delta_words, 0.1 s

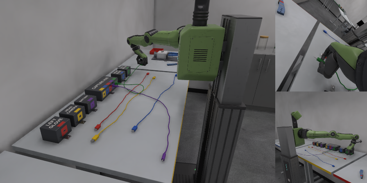R 30 463 1543, -11 99 -3, 88 8 -47, 0, tips 17 37 105, 19 56 107, 7 44 64, -10 42 56. Base. Camera 517, 0 41 91, 100 1 0

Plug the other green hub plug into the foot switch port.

R left 1 up 1 tipaway 0t504522485i505478484m500501499r500501500 B500500500
